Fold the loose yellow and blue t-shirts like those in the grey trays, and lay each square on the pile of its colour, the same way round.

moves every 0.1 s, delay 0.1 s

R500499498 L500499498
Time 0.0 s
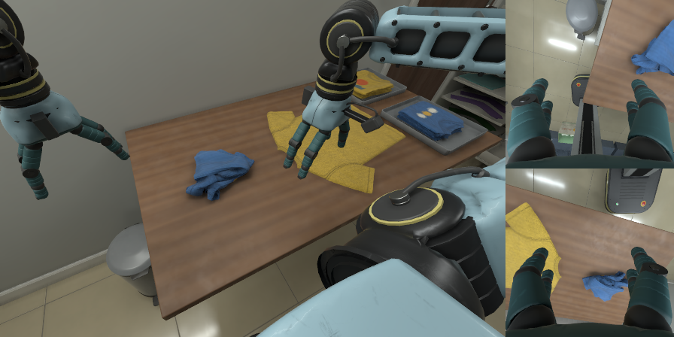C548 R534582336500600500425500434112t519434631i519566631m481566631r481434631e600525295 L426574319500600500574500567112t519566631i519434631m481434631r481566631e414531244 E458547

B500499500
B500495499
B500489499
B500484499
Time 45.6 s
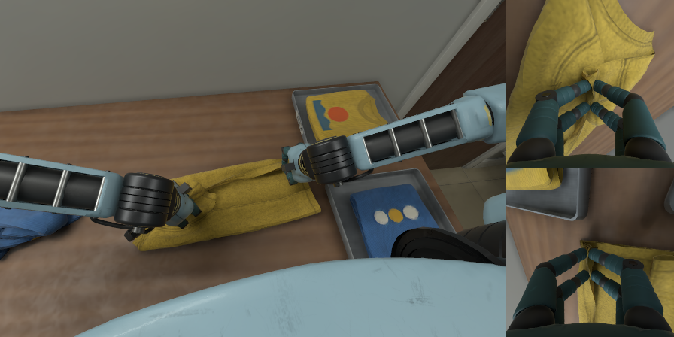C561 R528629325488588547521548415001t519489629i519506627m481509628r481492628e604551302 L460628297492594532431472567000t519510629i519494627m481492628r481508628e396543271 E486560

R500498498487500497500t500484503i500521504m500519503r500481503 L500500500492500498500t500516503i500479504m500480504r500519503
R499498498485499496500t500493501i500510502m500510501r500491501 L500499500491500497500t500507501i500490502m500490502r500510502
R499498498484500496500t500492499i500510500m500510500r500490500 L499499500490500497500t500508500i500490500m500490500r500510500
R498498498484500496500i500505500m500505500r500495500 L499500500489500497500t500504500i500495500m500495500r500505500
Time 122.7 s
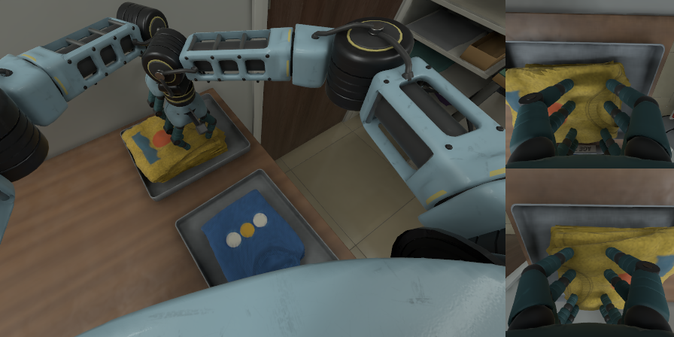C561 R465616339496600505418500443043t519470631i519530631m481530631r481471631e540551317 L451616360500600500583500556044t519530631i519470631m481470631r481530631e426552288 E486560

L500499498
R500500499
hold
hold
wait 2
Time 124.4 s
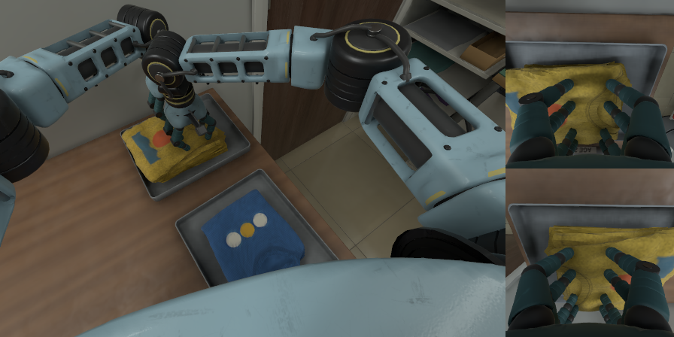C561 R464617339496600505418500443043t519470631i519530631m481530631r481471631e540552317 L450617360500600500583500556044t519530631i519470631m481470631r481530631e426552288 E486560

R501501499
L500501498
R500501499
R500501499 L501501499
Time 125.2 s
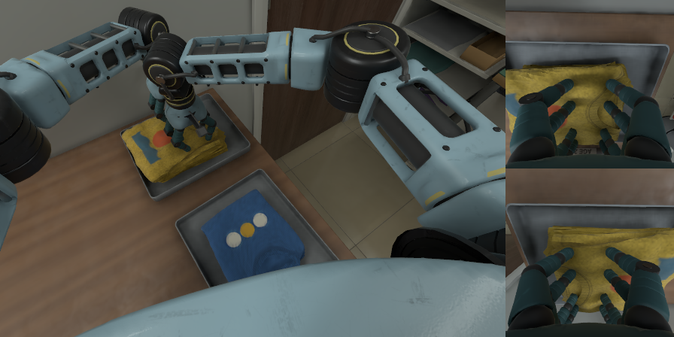C561 R464618339496600505418500443043t519470631i519530631m481530631r481471631e540552317 L450618360500600500583500556044t519530631i519470631m481470631r481530631e426553288 E486560

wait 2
L500500498
R500500499
R500501499
hold
R501501499 L501500499
R501501499 L501501499
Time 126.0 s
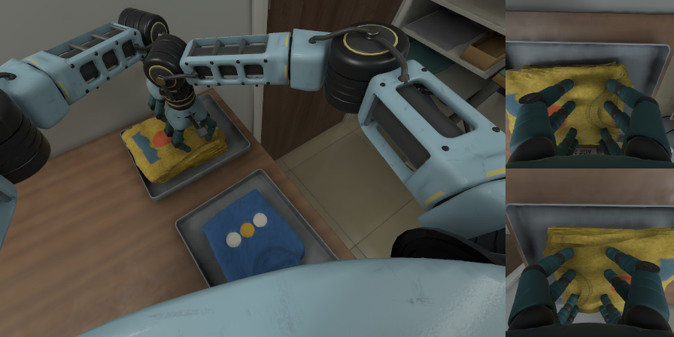C561 R464619339496600505418500443043t519470631i519530631m481530631r481471631e540553317 L450619360500600500583500556044t519530631i519470631m481470631r481530631e426553288 E486560

R501501499
R501501499 L500501498
R501501499
R501501499 L500501498
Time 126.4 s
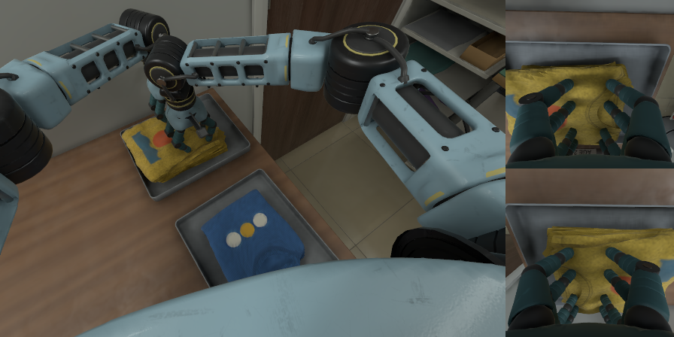C561 R464619339496600505418500443043t519470631i519530631m481530631r481471631e540553317 L450619360500600500583500556044t519530631i519470631m481470631r481530631e426553288 E486560

hold
hold
R500500499
Rt500499500 L500501498
hold
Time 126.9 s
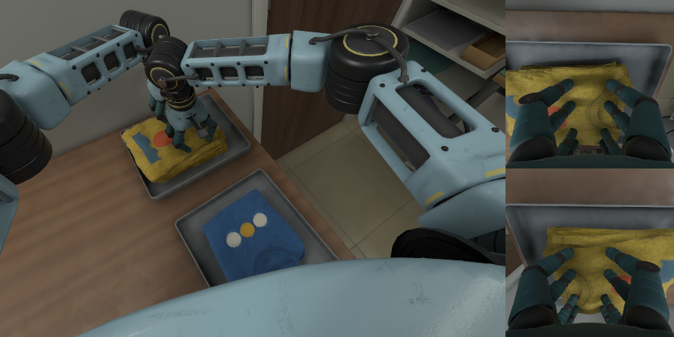C561 R464619339496600505418500443043t519470631i519530631m481530631r481471631e540553317 L450619360500600500583500556044t519530631i519470631m481470631r481530631e426553288 E486560

hold
R501500499
L501499499
Ri500501499
hold
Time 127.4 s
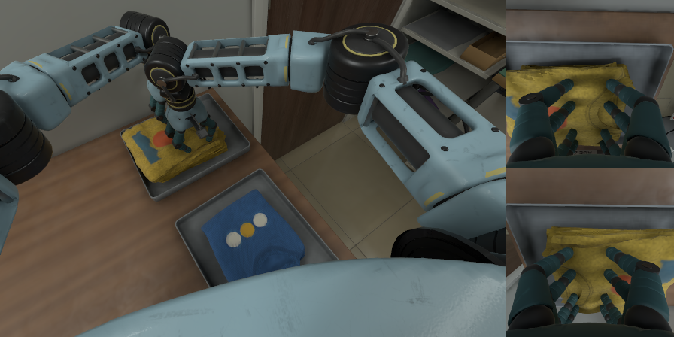C561 R464619339496600505418500443044t519470631i519530631m481530631r481471631e540553317 L450620360500600500583500557044t519530631i519470631m481470631r481530631e426553288 E486560

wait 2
R501500499i500500501
R502500500 L502500499
R503500500 L503501499
R504501500 L504501499
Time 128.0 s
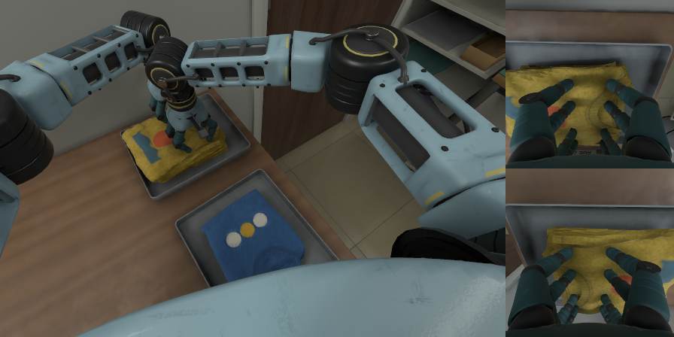C561 R465620340496600505418500443044t519470631i519530631m481530631r481471631e540553317 L451620360500600500583500556044t519530631i519470631m481470631r481530631e427554288 E486560

R505500500 L504501499
R505500500 L505501499
R505500500 L506501499
R505500500 L506501499
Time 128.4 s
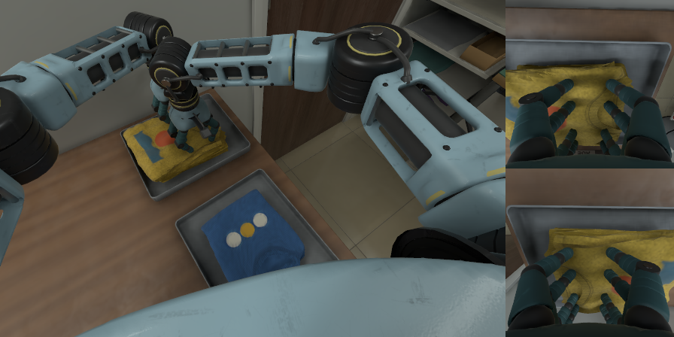C561 R466620340496600505418500443045t519470631i519530631m481530631r481471631e541553317 L452620360500600500583500556044t519530631i519470631m481470631r481530631e428554288 E486560

R506500500 L505501500
R506500500 L505501500
R506501500 L505501499
R505501500 L505501499
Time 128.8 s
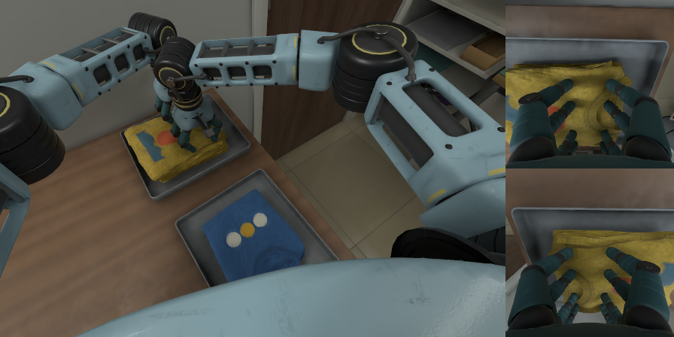C561 R468620340496600505418500443045t519470631i519530631m481530631r481471631e543553318 L454621361500600500583500556044t519530631i519470631m481470631r481530631e430554289 E486560

R505501500 L505501499
R504501500 L504500499
R504501500 L503500499
L502500499
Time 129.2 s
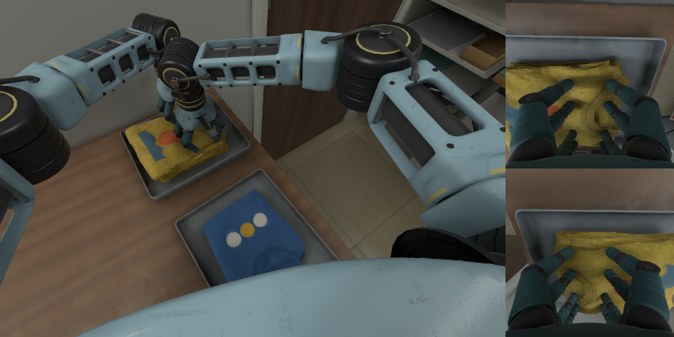C561 R469620340496600505418500443045t519470631i519530631m481530631r481471631e544553318 L455621361500600500583500556044t519530631i519470631m481470631r481530631e431555289 E486560

R501500499
Ri500499499
Li500501500
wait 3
R501492499 L501492498
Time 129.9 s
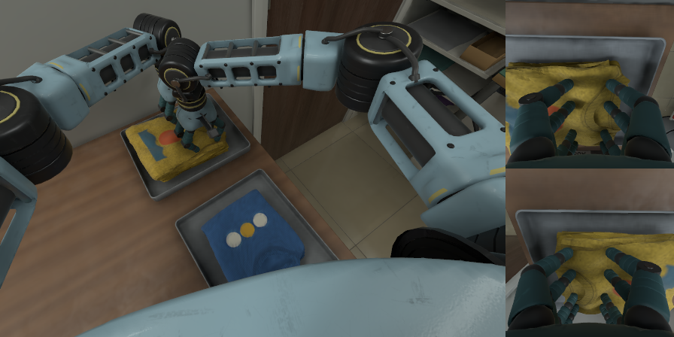C561 R469621340496600505418500443044t519470631i519530631m481530631r481471631e544553318 L455621361500600500583500556044t519530631i519470631m481470631r481530631e431555289 E486560

R501483499i500501501r500499500 L500483498
R501472499 L500472498
R500465498t500499500i500502501m500502500r500498500 L499464498t500502500i500498500m500498500r500502500
R501462496499500499500i500501500 L497461495
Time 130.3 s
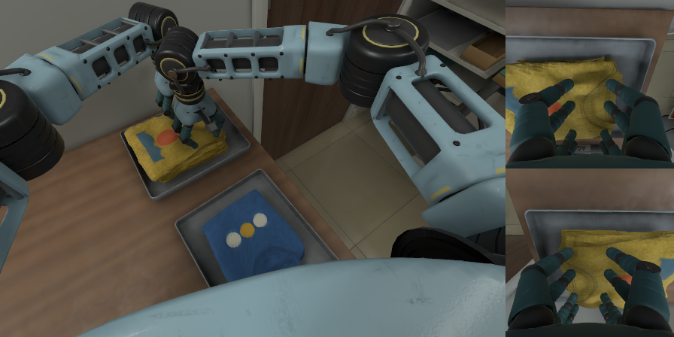C561 R469613340496600505418500443045t519470631i519531631m481530631r481470631e545549318 L455614361500600500582500557044t519530631i519470631m481470631r481530631e429551289 E486560

R502462493t500497500i500502500m500503500r500497500 L493462492t500503500i500497500m500497500r500503500
R503464487498500499500 L487464488
R503466482t500497500i500503500m500503500r500497500 L480466483t500503500i500497500m500497500r500503500
R504468476498500499500 L474467478
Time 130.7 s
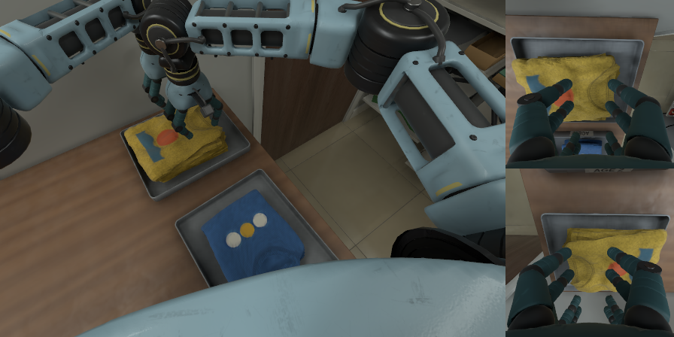C561 R470600337497600504418499443050t519467631i519533631m481533631r481467631e547544318 L451601358500600500583500556049t519533631i519468631m481467631r481533631e422544286 E486560

R505471471498500498500t500497500i500504500m500504500r500496500 L468469473t500503500i500496500m500497500r500503500
R507474465m500503500r500497500 L462472468r500503500
R508477461498500498500t500497500i500503500m500503500r500497500 L457476464t500503500i500497500m500497500r500503500
R509481458m500502500r500498500 L453481462i500498500
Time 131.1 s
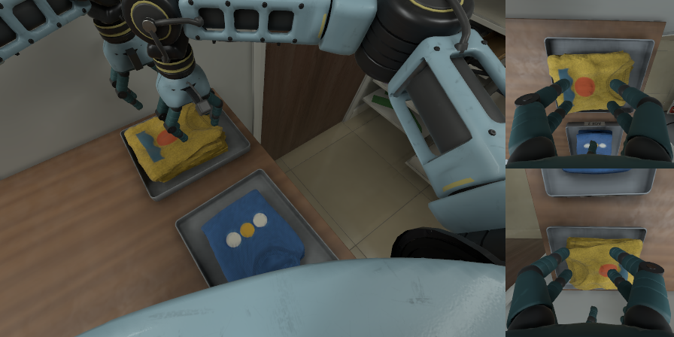C561 R472591326498600502418500443056t519464631i519536631m481536631r481464631e549539318 L439591348500600501583500556056t519536631i519464631m481464631r481536631e406539278 E486560

R509486457498500498500t500498500i500502500m500502500r500498500 L452485461t500502500i500498500m500497500r500502500
R508491463 L458490466m500498500
R506495471 L468494474
R504498482 L482497484r500501500
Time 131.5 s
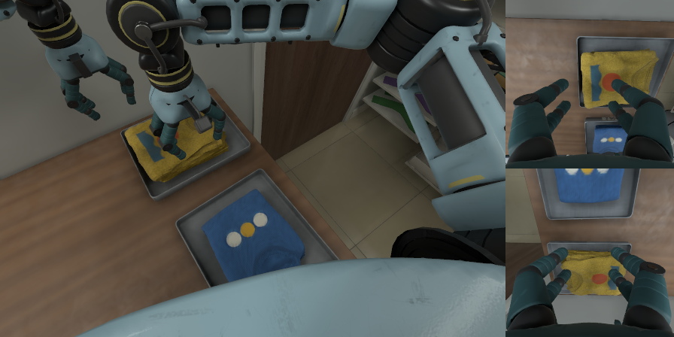C561 R475587313500600501418500443059t519462631i519537631m481537631r481463631e551536318 L424587337500600501583499556059t519538631i519463631m481462631r481537631e393538267 E486560

hold
hold
L501500499
hold
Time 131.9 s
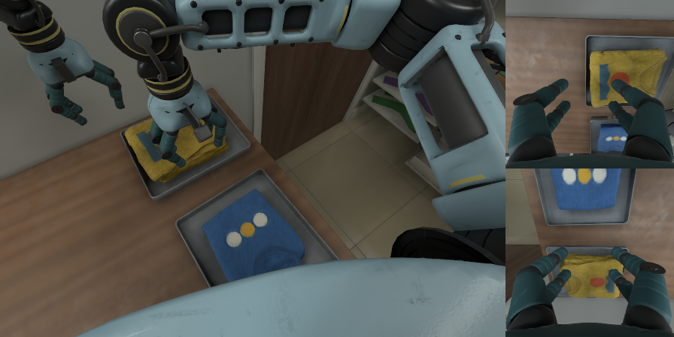C561 R475587311500600500418500443059t519462631i519538631m481537631r481463631e551536318 L422587335500600500582500557059t519538631i519463631m481462631r481538631e392538265 E486560

hold
B499501500
L501499499 B498506502
B496512504
L499499498501500500500 B493518505
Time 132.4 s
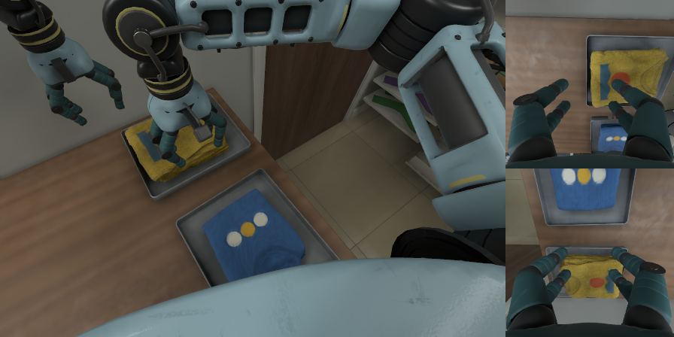C561 R475587311500600500418500443059t519462631i519538631m481537631r481463631e549536317 L422587335500600500582500557059t519538631i519463631m481462631r481538631e390538264 E486560

B490523507
B488529510
B486535511
B484540512
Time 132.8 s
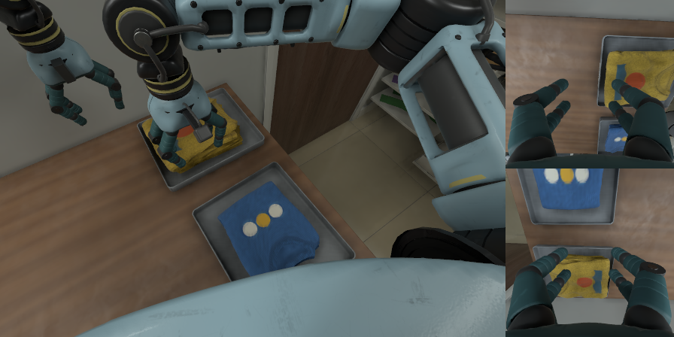C561 R475587311500600500418500443059t519462631i519538631m481537631r481463631e548536317 L422587335500600500583500556059t519538631i519463631m481462631r481538631e389538262 E486560

B482544514
B481548516
B479552517
B477556518
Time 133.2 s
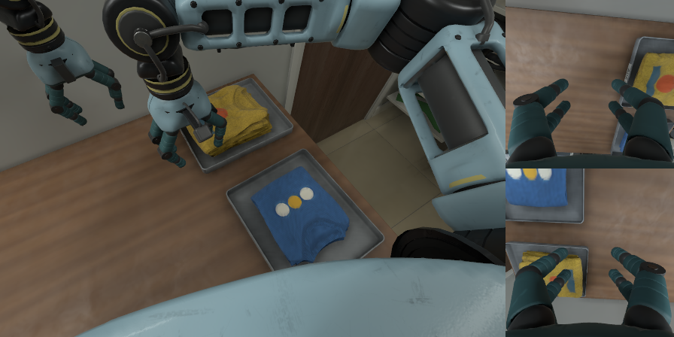C561 R475587311500600500418500443059t519462631i519538631m481537631r481463631e547536316 L422587335500600500582500557059t519538631i519463631m481462631r481538631e388538262 E486560

B476559519
B475561520
B474563521
B473565521
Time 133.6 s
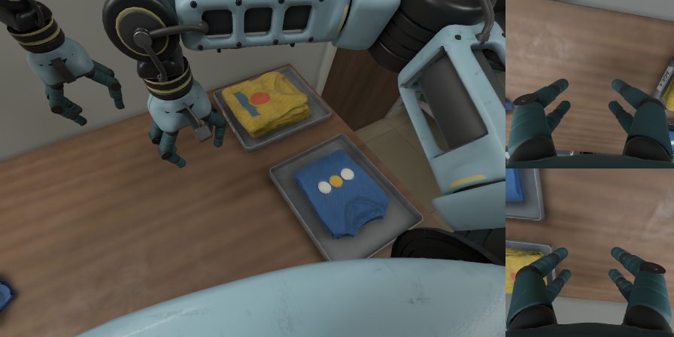C561 R475587311500600500418500443059t519462631i519538631m481537631r481463631e547536316 L422587335500600501582500557059t519538631i519463631m481462631r481538631e388538261 E486560

B473566521
B473566521
B473566521
B473565521
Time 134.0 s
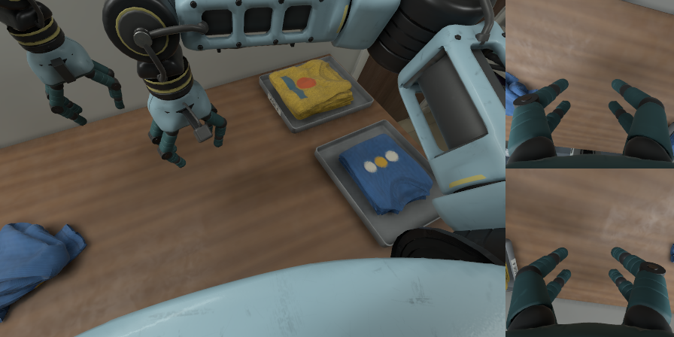C561 R475587311500600500418500443059t519462631i519538631m481537631r481463631e547536316 L422587335500600501582500557059t519538631i519463631m481462631r481538631e388538261 E486560

B473564521
B474562520
B476560519
B477557519
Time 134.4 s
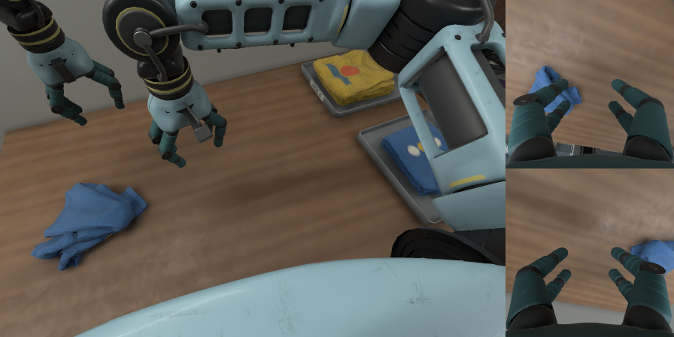C561 R475587311500600500418500443059t519462631i519538631m481537631r481463631e548536317 L422587335500600501582500557059t519538631i519463631m481462631r481538631e389538262 E486560

B478553518
B480549516
B482545514
B483541513
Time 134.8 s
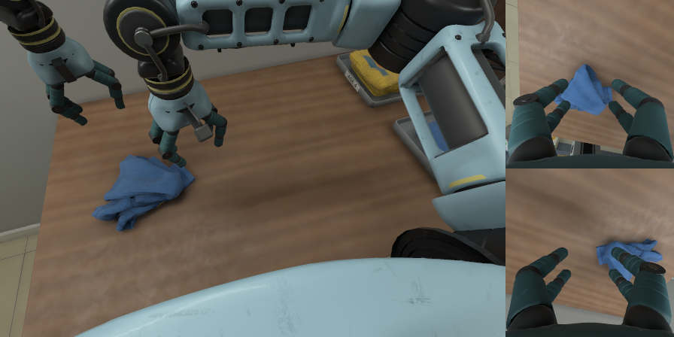C561 R475587311500600500418500443059t519462631i519538631m481537631r481463631e549536317 L422587335500600501582500557059t519538631i519463631m481462631r481538631e390538263 E486560

B485536511
B488531510
B490525508
B492519506
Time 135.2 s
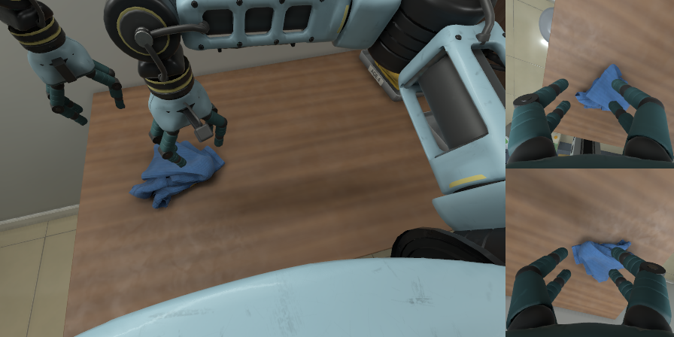C561 R475587311500600501418500443059t519462631i519538631m481537631r481463631e550536318 L422587335500600501582500557059t519538631i519463631m481462631r481538631e391538264 E486560

B495513504
B498507503
hold
hold
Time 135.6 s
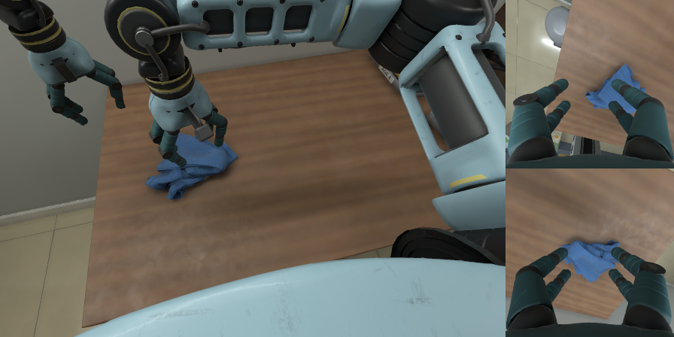C561 R475587311500600500418500443059t519462631i519538631m481537631r481463631e552536318 L422587335500600501582500557059t519538631i519463631m481462631r481538631e392538265 E486560

hold
hold
hold
E506499
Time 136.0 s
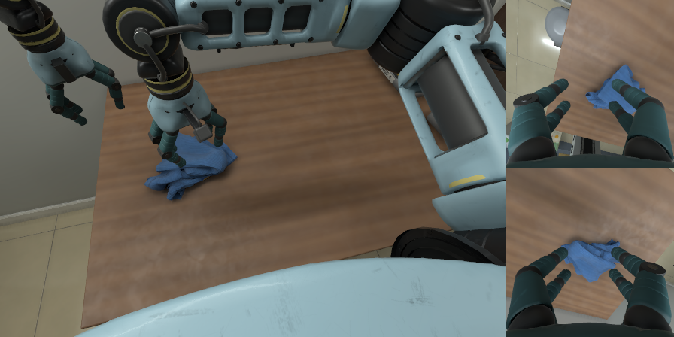C561 R475587311500600500418500443059t519462631i519538631m481537631r481463631e551536318 L422587335500600501583500557059t519538631i519463631m481462631r481538631e391538265 E486560

E525495
E547491
E558489
E547491
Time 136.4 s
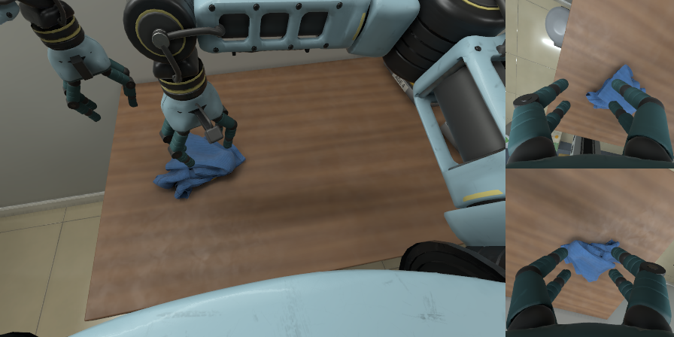C559 R484587313500600500412500453059t519462631i519538631m481537631r481463631e561537311 L435587343500600501589500546059t519538631i519463631m481462631r481538631e396539277 E492559

hold
hold
hold
hold
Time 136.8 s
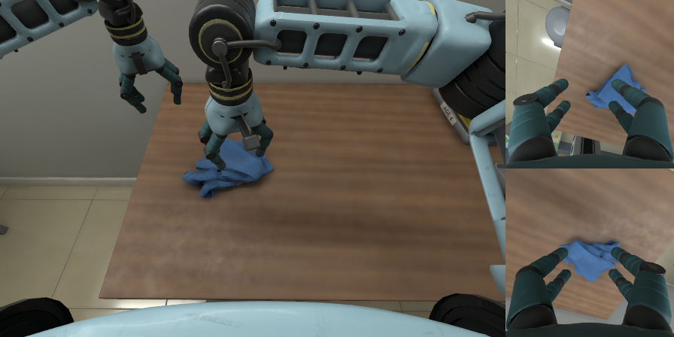C558 R495588315500600500406500465059t519462631i519538631m481537631r481463631e570537303 L450588351500600501594500535059t519538631i519463631m481462631r481538631e403539290 E500557

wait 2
R503500499500499500500 L501500498500499500500
R505499499 L501500498500497500500
R507499500500497500500 L502500497499495500500
R509499500500497500500 L502500497499493500500m500501500
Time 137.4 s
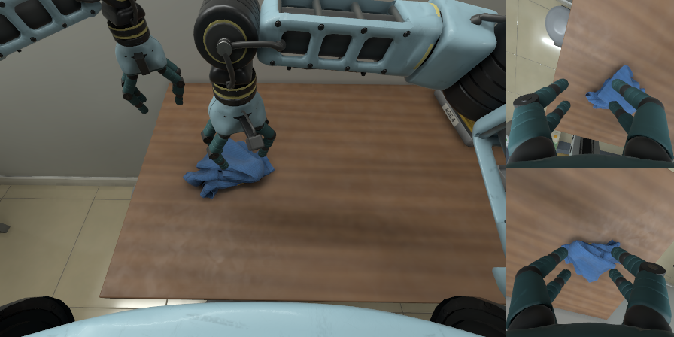C558 R496587315500600500407500464059t519462631i519538631m481537631r481463631e571537302 L450588351500600500593500537059t519538631i519463631m481462631r481538631e403539290 E500557

R511499500500496500500 L502500497499491499500
R513499501500495500500 L502501496499490499500t500499500i500502500m500502500r500498500
R514499501500494500500 L502501496499489499500i500501500m500501500r500499500
R516499501500493500500 L503501495499487499500i500502500m500502500r500498500
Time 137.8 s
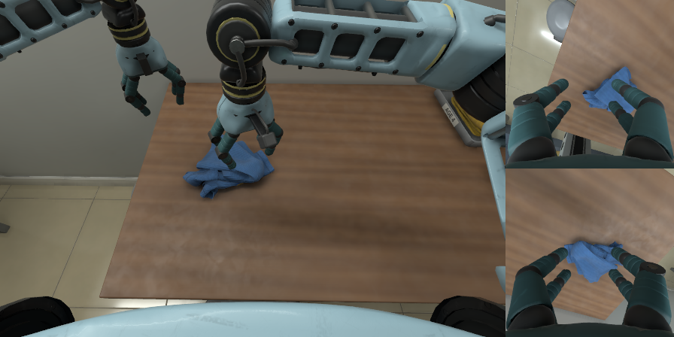C558 R500587315500600500409500459059t519462631i519538631m481537631r481463631e575538302 L450588350501600499588499548058t519537631i519463631m481463631r481537631e402539290 E500557

R517499501500493500500 L503502495499485499500i500500501m500500501r500499500
R519499502500492500500 L503502495498484499500t500499500i500502500m500502500r500498500
R520499502500491500500 L503503494498483499500i500500499m500499500r500499500
R522499502500491500500 L503503494498482499500t500499500i500502500m500502500r500498500
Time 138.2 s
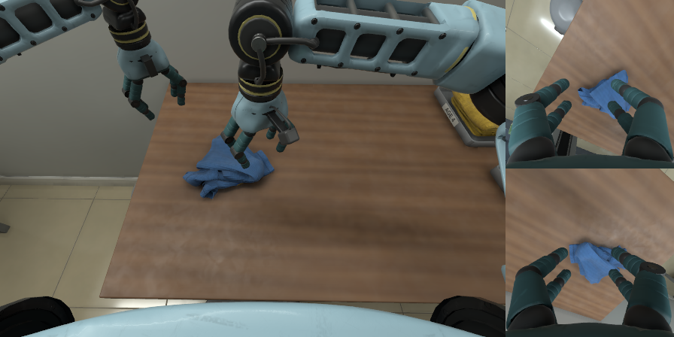C558 R506587316500600500413500450059t519462631i519538631m481537631r481463631e581538300 L451589348503600497577499563056t519537631i519464631m481464631r481536631e402540290 E500557

R522499502500490500500 L504504494498481499500i500499500m500500499r500501500
R522499502500490500500 L504504494498480498500t500499500i500502500m500502500r500498500
R521499502500490500500 L504504494498480498500i500500501m500501500r500500499
R521499502500490500500 L504505494498480498500t500499500i500502500m500502500r500498500
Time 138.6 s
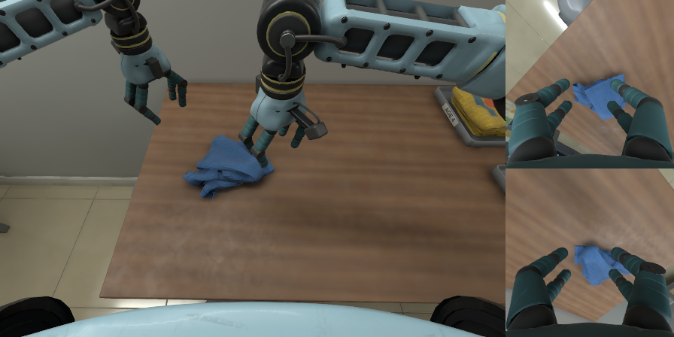C558 R514587317499600500420500440059t519462631i519538631m481537631r481463631e587539298 L452591347506600496560500580054t519536631i519465631m481465631r481535631e401541289 E500557

R521499502500490499500 L504505494498481499500i500501500m500500501r500500501
R521499502500491499500 L504505494497481499500t500499500i500502499m500502500r500498500
R520499503500491500500 L504505494497481498500i500500499m500499500r500501500
R519500503500490500500 L505505494498480498500i500501500m500501500r500499500
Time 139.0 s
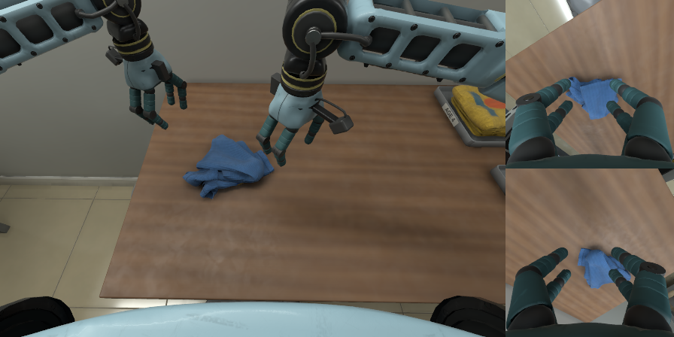C558 R521587318500600500427500431059t519462631i519538631m481537631r481463631e593540296 L454593345508599495540502592052t519535631i519467631m481466631r481534631e400542289 E500557

R519500502500490500500 L505505494498480498500t500499500i500499500
R519500502500490500500 L505506494498481499500i500501500m500501500r500499500
R518499502500491500500 L504506494498481499500t500499500i500500501
R518499502500490500500 L504506494498481499500i500501500m500501500r500499500e498499498
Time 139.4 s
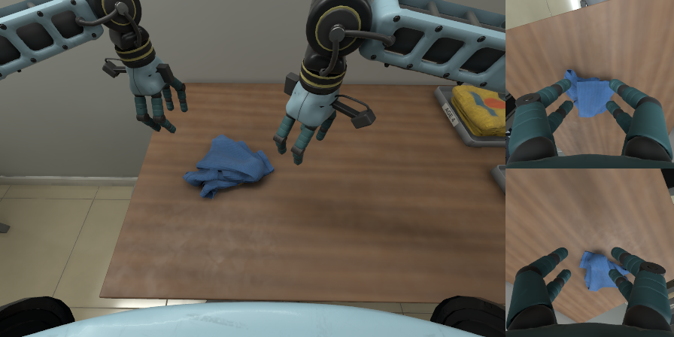C558 R527587320499600500436500423059t519462631i519538631m481537631r481463631e598541293 L455595343511599495517503598051t519534631i519467631m481467631r481533631e399543288 E500557

R518499502500490500500 L504506494497481498500t500499500
R518500502500490501500 L504506495497481498500i500501500r500499500
R517500502501490502500 L505506495496481499500t500499500
R517500502501491503500 L505507495495481499500i500501500m500501500r500499500
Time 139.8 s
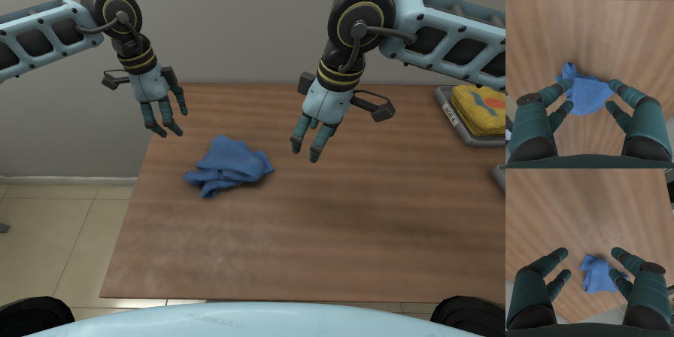C558 R533587321498600500446499416059t519462631i519538631m481537631r481463631e603543289 L457597342515599494494507600050t519533631i519467631m481467631r481533631e398543287 E500557

R517500502501491504500 L506508494495481499500t500499500
R516501502501490505500 L506508495495481499500i500501500r500499500
R516502502502490505500 L505508495494481499500t500496499i500506499m500507499r500493499
R516502502502490504500 L505508495494481499500t500499500i500501500m500501500r500499500
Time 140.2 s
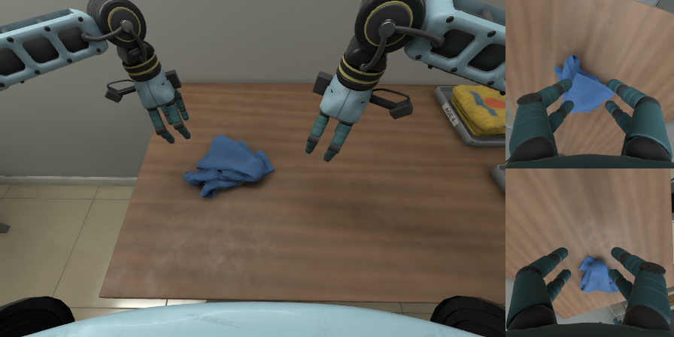C558 R539587322492600501457498410059t519462631i519538631m481537631r481463631e609545285 L459600340517598491472513595047t519532631i519469631m481469631r481531631e398544288 E500557

R516502502502491504500 L506509495494481499500t500499500
R515502502501490505500 L506509495495481499500m500498500r500502500
R515502502501490505500 L506510495495481499500m500499500
R515502502501490505500 L506510495495481499500
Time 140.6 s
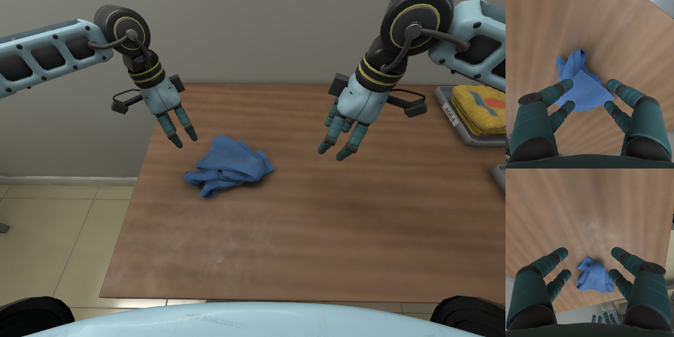C558 R544588323486599502468497405059t519462631i519538631m481537631r481463631e614546280 L461603339521597489451520585046t519531631i519469631m481469631r481531631e398545288 E500557

R514503502502490504500 L506510495495481499500
R514503502502491504500 L506510496495481499500t500499500i500501500m500502500r500498500
R514503502502491505500 L507511496494481498500t500496499i500507499m500507499r500493499
R514503502501491505500 L507512495494482498500t500500501i500501500m500501500r500499500
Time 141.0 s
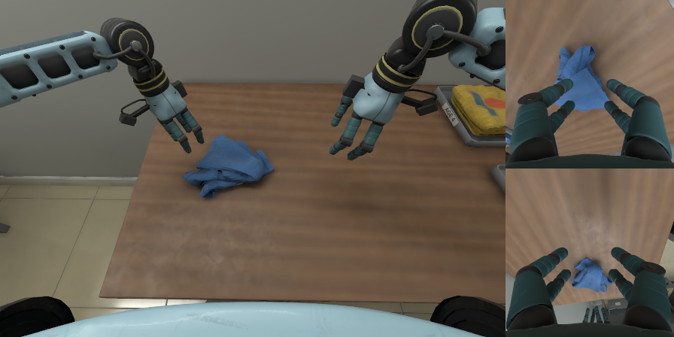C558 R549589324481598502479498402059t519462631i519538631m481537631r481463631e617548275 L463607338525596488433526570043t519530631i519470631m481471631r481529631e398547288 E500557

R513503502501490505500 L507511495495482499500t500500501
R512503502501491504500 L506510496495483499500t500501500
R510503501501492504500 L506510496496484499500
R509503501501493503500 L505509496496486499500e501502501
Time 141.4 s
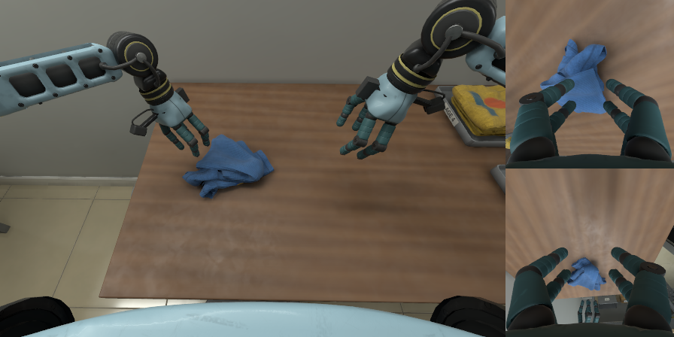C558 R553590325475597501490498400059t519462631i519538631m481537631r481463631e620549271 L466611336528595487421531552043t519530631i519471631m481471631r481529631e398549288 E500557

R508503501501494503500 L505508497497488499500e501501501
R507502501501494503500 L504507497497489499500t500499500i500501500m500502500r500499500e501501501
R506502500501495502500 L504506497497490499500i500500501m500501500e501502501
R505501500501496502500 L503505498498492500500i500500501m500501500
